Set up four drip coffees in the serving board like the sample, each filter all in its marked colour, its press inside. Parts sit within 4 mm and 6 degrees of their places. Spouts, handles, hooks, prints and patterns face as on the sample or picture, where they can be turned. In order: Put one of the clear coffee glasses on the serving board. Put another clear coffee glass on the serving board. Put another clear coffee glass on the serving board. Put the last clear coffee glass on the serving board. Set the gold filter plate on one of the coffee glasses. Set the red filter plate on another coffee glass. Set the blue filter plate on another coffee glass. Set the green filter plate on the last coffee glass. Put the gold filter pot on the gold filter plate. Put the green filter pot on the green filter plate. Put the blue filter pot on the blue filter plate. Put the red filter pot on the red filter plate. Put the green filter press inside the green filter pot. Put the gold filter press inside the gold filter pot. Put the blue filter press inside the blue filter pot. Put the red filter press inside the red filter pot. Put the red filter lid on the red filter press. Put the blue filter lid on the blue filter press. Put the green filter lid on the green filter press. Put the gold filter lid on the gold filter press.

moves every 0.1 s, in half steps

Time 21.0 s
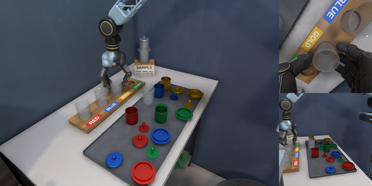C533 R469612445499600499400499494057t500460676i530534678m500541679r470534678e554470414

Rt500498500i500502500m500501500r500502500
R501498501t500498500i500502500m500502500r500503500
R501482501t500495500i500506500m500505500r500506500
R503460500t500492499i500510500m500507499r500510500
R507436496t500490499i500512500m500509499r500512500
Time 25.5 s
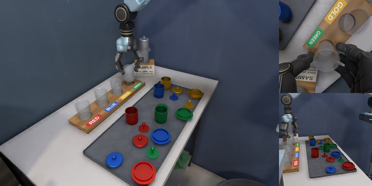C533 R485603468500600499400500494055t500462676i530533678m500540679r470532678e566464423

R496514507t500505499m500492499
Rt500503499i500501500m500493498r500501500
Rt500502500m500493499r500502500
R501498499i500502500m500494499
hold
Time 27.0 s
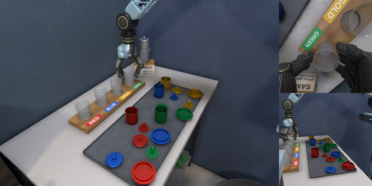C533 R485611468498600499400498494056t500461676i530534678m500540679r470534678e565469426

Rt500504499m500493499
R500500500t500503500i500499500m500495499
R500502500t500501500i500499500m500498500
Rt500499500i500501500m500501500
Rr500501500
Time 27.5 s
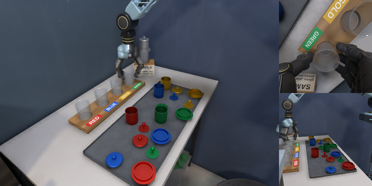C533 R485612468498600499400498494058t500460676i530534678m500541679r470534678e565469426

Rt500499500i500502500m500501500r500502500
Rt500498500i500502500m500501500
R501498501t500496500i500504500m500503500r500504500
R501480501t500493500i500508500m500506500r500509500
R503456500t500491500i500511500m500508499r500512500
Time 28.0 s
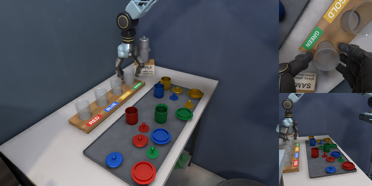C533 R485610469498600499400497494067t500455676i530541678m500546679r470541678e565468426

R514430494500494500500t500489500i500513500m500510499r500513500
R534422488501490499500t500488500i500513500m500511499r500512500
R565436480501484499500t500492500m500507500
R593460471499480499500m500503500r500505500
R611482466499480499500m500499500
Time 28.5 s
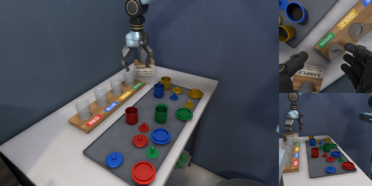C533 R499595464498600499402498482089t500443676i530555678m500556678r470555678e576453422

R616492468499480499500m500499500
R614498464500478497500
R616500465500478497500
R614502466500480497500
R614502466499480499500
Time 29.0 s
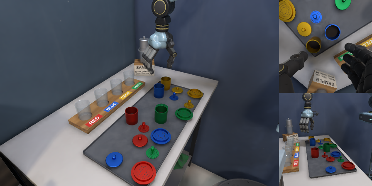C533 R528595456499600500406499465089t500443676i530555678m500556678r470555678e593439418

R613504465499478499500
R616508465499478499500
R614516466500480497500
R611524466500480497500
R604538468499480499500
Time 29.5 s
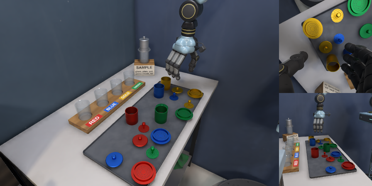C533 R556599447499600500415499448089t500443676i530555678m500556678r470555678e607431415

R599552471499480499500
R580570478500480497500
R556578482501482499500
R530572490501486499500
R516556496500490500500
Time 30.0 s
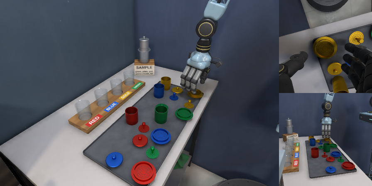C533 R571615442500600499423499436089t500443676i530555678m500556678r470555678e606436422

R506530500
R501510499500498500500
hold
hold
hold
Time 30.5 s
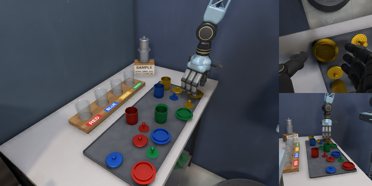C533 R572618442500600499425499434089t500443676i530555678m500556678r470555678e604439424

R500516500t500503500i500496500m500496500r500496500
R500530500t500507500i500492500m500493500r500493500
R499534499t500510500i500490500m500490500r500490500
R500522500t500511500i500489500m500489500r500489500
R501510499t500512500i500489500m500489500r500489500
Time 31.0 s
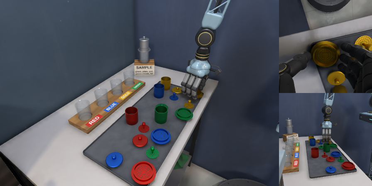C533 R572624442500600499424499434068t500453676i530543678m500544678r470544678e599443426

Rt500502500i500500501m500499500r500499500
Rt500503499i500499500m500499500r500499500
Rt500504499m500498500
Rt500505499i500497500m500496500r500498500
R500500500t500505500r500497500
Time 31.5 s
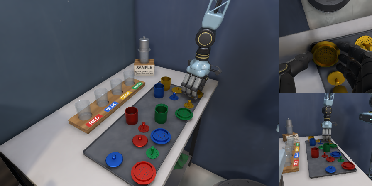C533 R572624442500600499424499434064t500456676i530540678m500543678r470541678e599443426

R500498500t500506500i500497500m500495500r500497500
Rt500507499i500497499m500494499r500497499
R500498500t500508499i500496499m500493499r500496499
R500496500t500508499i500496500m500492499r500496500
Rt500508499m500491499r500496500
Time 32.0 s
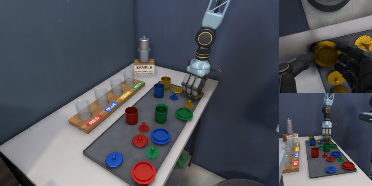C533 R572623442500600499424499434059t500460676i530535677m500543678r470536677e599442426

R500492500t500509498i500497500m500490499r500496500
R499478501500504500500t500510498i500496499m500488498
R496458501500510500500t500511497r500496499
R483434500500518500500t500512497i500496499m500487498
R467420499500524500500
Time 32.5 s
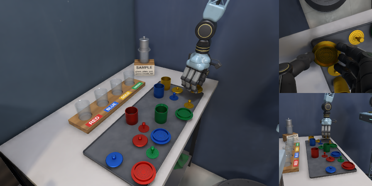C533 R570613442500600500419499441058t500461675i530534677m500542678r470535678e604437422

R442418502500528500500t500511498
R422428502499532499500
R402444502499534499500
R393458504500534500500
R388472503499532501500
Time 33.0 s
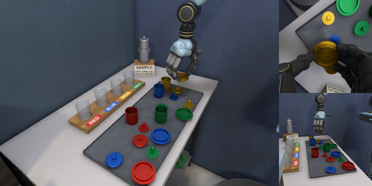C533 R548598443500600500406500466058t500461675i530534677m500542678r470535677e602431411

R387480504499532501500
R387488504499532501500
R384492504501534501500
R385498503501534501500
R384500504501532501500
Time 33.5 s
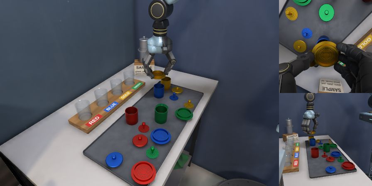C533 R520596444500600499400500494058t500461675i530534677m500542678r470534677e587437409

R387500504500532500500
R385500503501532501500
R385500503501534501500
R385500503500534503500
R387500504500532503500
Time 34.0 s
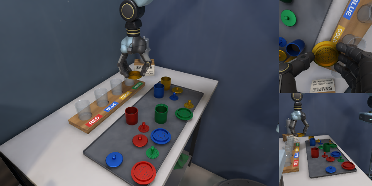C533 R491596444500600499403500523058t500461675i530534677m500542678r470534677e569448407

R390500504501532501500
R400504502501528501500
R415508501501524501500
R443514503501518501500
R467516502501512501500
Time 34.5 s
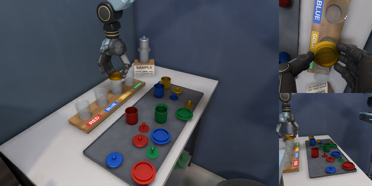C533 R471598445500600500409501542058t500461675i530534677m500542678r470534677e555461404

R486512500500506503500
R497506500
hold
hold
hold
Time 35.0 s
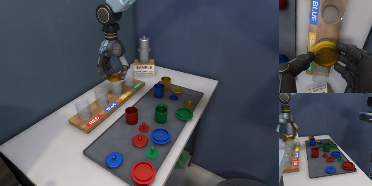C533 R469599445499600500411499545058t500461675i530534677m500542678r470534677e554462404

R501504499503500500500
R504508499504500501500
R504516496
R503518500
R501518501
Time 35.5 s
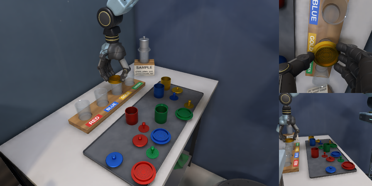C533 R470603445499600501411498545058t500461675i530534677m500542678r470534677e553462403

R500514503
hold
hold
hold
hold
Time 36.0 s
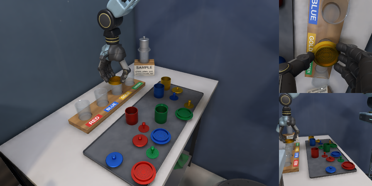C533 R470604445499600501411498545058t500461675i530534677m500542678r470534677e553463404

R500502500t500505499i500498500m500494499r500498500
Rt500499500i500500499m500499500r500499500
Ri500501500m500501500r500501500
hold
Rt500499500i500502500m500501500r500502500
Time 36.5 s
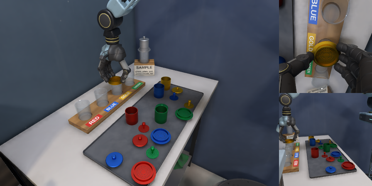C533 R469604445499600501411498545061t500459675i530535677m500544678r470535678e553464404

R501500499i500502500m500501500r500502500
R503482497t500494500i500506500m500505500r500506500
R504464487t500489500i500511500m500509499r500511500
R511452460500502500500t500487501i500514501m500511500r500513501
R521456430t500488501i500514501m500511500r500513501
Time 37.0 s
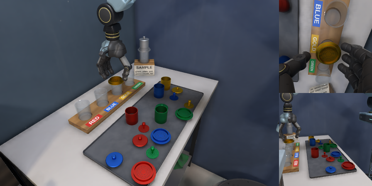C533 R471598442498600501411498545078t500450676i530545678m500552678r470546678e555459401

R526470405500502500500t500492500i500510500m500507500r500510500
R530484392499504499500m500502500
R531496388499504499500m500499500
R531498388499504499500i500501500m500498500
R533500387m500497500
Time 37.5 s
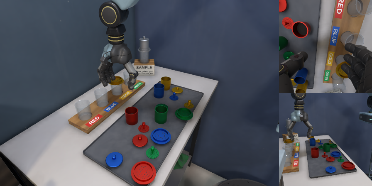C533 R479594413499600501412498548091t500443676i530555678m500557678r470555678e560447387

R531498385499504499500m500498500
R530500387
R530500387499504499500
R531500388
R531500388497502500500
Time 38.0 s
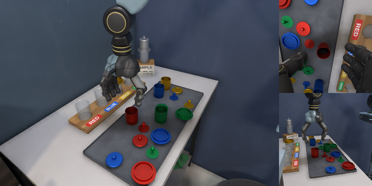C533 R487594385499600501414498550090t500443676i530555678m500556678r470555678e563439372

R531500388497502500500
R531502388499504499500
R531504388
R531510388499502499500
R531518391497504500500
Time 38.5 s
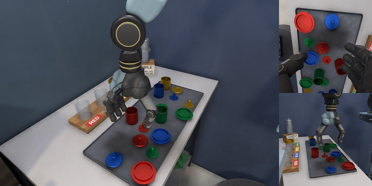C533 R494595360499600501415499552090t500443676i530555678m500556678r470555678e566435358

R530526392
R529540396500504500500
R527556404
R520570425499502499500
R515576448497502500500
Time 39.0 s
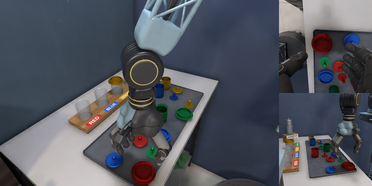C533 R501608335500600501416499555090t500443676i530555678m500556678r470555678e562439344

R510570473
R506554486499502501500
R501530496
hold
R500498503500500500500
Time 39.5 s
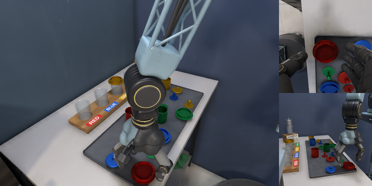C533 R502618332499600500417499556090t500443676i530555678m500556678r470555678e555446340

R501498501
hold
R500508500t500504500i500496500m500497500r500496500
R501522501t500507500i500493500m500493500r500493500
R503532503t500510500i500490500m500490500r500490500
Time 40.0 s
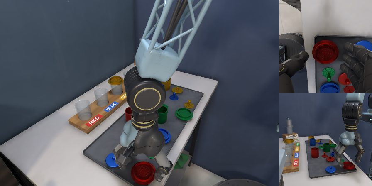C533 R502620332499600500417500556081t500447676i530551678m500551678r470551678e554447340

R503530503t500511500i500489500m500489500r500489500
R501518501t500512500i500488500m500489500r500489500
R500508500t500507500i500495500m500494500r500495500
Rm500498500
R500502500t500509498i500496499m500494499r500496499
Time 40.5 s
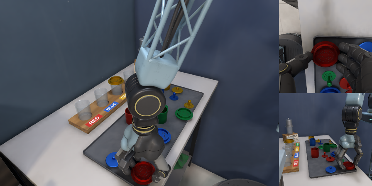C533 R502624332499600500417499556063t500456676i530540678m500543678r470540678e551450340

Rt500515497i500493499m500491499r500493499
R500500500m500491499r500493499
Rt500513498i500495500m500489499r500494500
R501498501t500512498i500496500m500487499r500495500
Rt500512498r500494499
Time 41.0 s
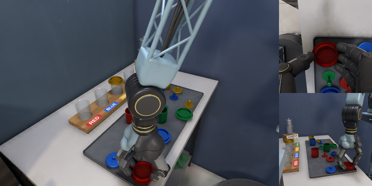C533 R502623332499600500417499556058t500461675i530534677m500542678r470535678e551449340

R501498501i500496499
R500496500
Rt500511498i500498499m500488498r500496499
R500486500t500510498
R500468500m500489498
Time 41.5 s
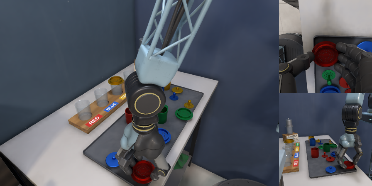C533 R502622332499600500417499556058t500461675i530534677m500542679r470535678e552449340

R493444507r500497499
R485422519
R469416534
R454420550
R440436564
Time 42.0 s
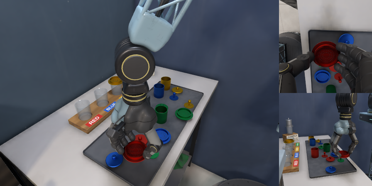C533 R495603340499600500417499556058t500461675i530534677m500542679r470535678e561440346

R429450576
R423466581
R422476583
R423484584
R423490584
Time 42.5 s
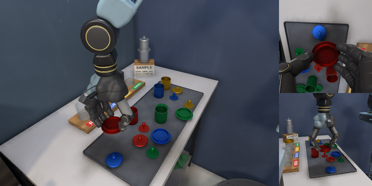C533 R476596360500600500417500556058t500461675i530534677m500542679r470535678e557443357

R422496586
R420500584
R420500584
R422500583
R422500583
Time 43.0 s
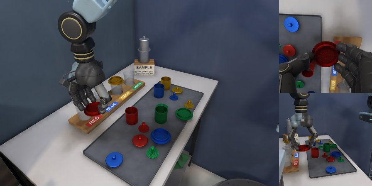C533 R456596380500600499417500556058t500461675i530534677m500542679r470535678e548454368

R422500583
R426502579
R436506569
R452512551
R471516533
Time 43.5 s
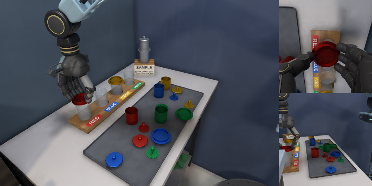C533 R440598397500600499417500556058t500461675i530534677m500542679r470535678e539469377

R485514516
R493508507
hold
hold
hold
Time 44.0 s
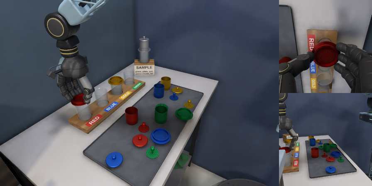C533 R439599399499600500417500556058t500461675i530534677m500542679r470535678e537472378

R503502497500500503500
R504508496501500504500
R506514497
R503518500
R501518501
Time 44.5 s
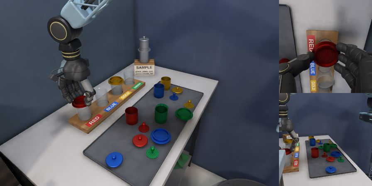C533 R439602398497600500417498556058t500461675i530534677m500542679r470535678e537471378

R500514500
R500506500
R500502500
hold
hold
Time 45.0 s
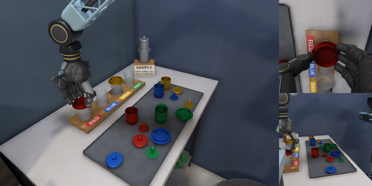C533 R439604398497600500417498556058t500461675i530534677m500542679r470535678e537472378

R500502500t500505499i500499500m500494499r500498500
Rt500500499i500500501m500499500r500499500
Rt500499500i500501500m500501500r500501500
hold
Rt500499500i500502499m500501500r500502500
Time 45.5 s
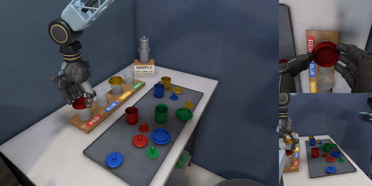C533 R439604398497600500417498556060t500459675i530534677m500543679r470535678e537472378

R501498501t500499500i500502500m500501500r500502500
R503480500t500494500i500506500m500505500r500506500
R507460499t500489501i500511501m500509500r500510501
R534450488500504500500t500488501i500514501m500510500r500513501
R566456475500508500500t500488500i500514500m500510499r500513500
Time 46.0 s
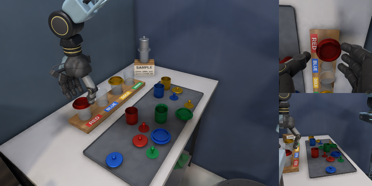C533 R443597397497600500418498557080t500449676i530547678m500553679r470548679e540467377

R596470465500508500500t500492500i500510500r500510499
R609486461499508499500i500506500m500503500
R614498461499508499500m500499500r500503500
R613500459500510497500
R614498458500510497500
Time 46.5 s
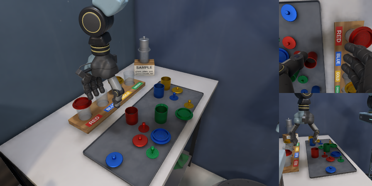C533 R470594387497600501423497564089t500443676i530555678m500556678r470556678e554447371

R614500458499510496500
R613506459497508497500
R613510459499508499500
R613516459500508497500
R611524461500510497500
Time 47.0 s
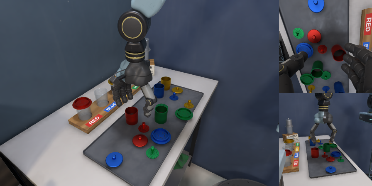C533 R496596378497600500427498569089t500443676i530555678m500556678r470556678e567435365

R604540462499510496500
R596554465500508497500
R578570472500508497500
R556580480499508499500
R532574490499506499500
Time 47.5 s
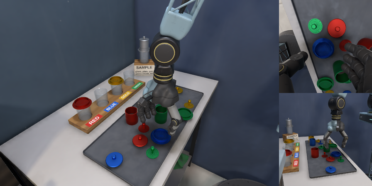C533 R518612370499600500433499575089t500443676i530555678m500556678r470556678e566436362

R514556497499504499500
R504530499500502500500
hold
R500500500
hold
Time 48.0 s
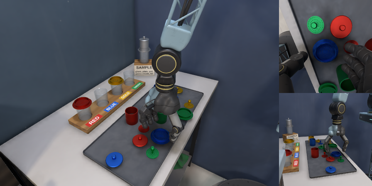C533 R519618370499600500434499575089t500443676i530555678m500556678r470556678e561440363

hold
R500516500t500503500i500496500m500496500r500496500
R501530499t500507500i500493500m500493500r500493500
R501534499t500510500i500490500m500490500r500490500
R500524500t500512500i500489500m500489500r500489500
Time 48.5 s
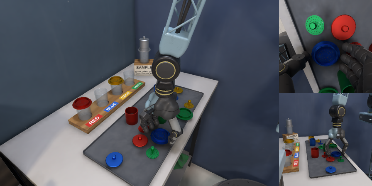C533 R519623369499600500434500575074t500450676i530547678m500548678r470548678e557443363

R501512501t500512500i500489500m500489500r500489500
Rt500507500i500495500m500494500r500494500
Rt500503499i500499500m500498500r500499500
Rt500504499
R500500500t500506499i500498500m500495500r500498500
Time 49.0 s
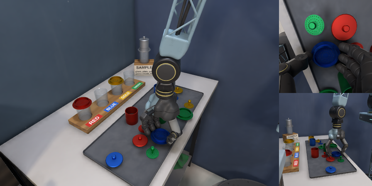C533 R520624370499600500434499575064t500456676i530540678m500544678r470541678e556444363

Rt500507499
R500498500t500507499i500497499m500494499r500497499
Rt500507499i500496499m500494499r500496499
R500498500t500508499i500496499m500493499
R500496500t500508499i500496500m500492499r500497500
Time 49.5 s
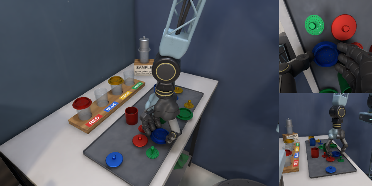C533 R519623370499600500434499575058t500460675i530535677m500542678r470536677e556444363

Rt500509499i500497500m500491499r500497500
R501494501t500510498i500497500m500490499r500497500
R501476501t500511498i500497500m500488499r500496500
R497454503500498500500t500512498i500496500r500495500
R486430511500494500500m500487498r500495499
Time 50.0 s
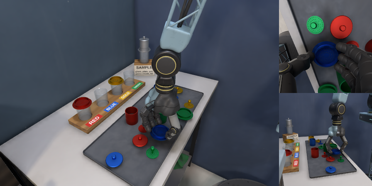C533 R519617370499600500434499575057t500461676i530533678m500542679r470535678e560441363

R472416523500492500500t500511498
R451416542500492500500t500510498i500497499m500488498r500496499
R434426553500492500500t500509498i500498499m500489498
R420444564500492497500r500497499
R413458569501490499500t500508498
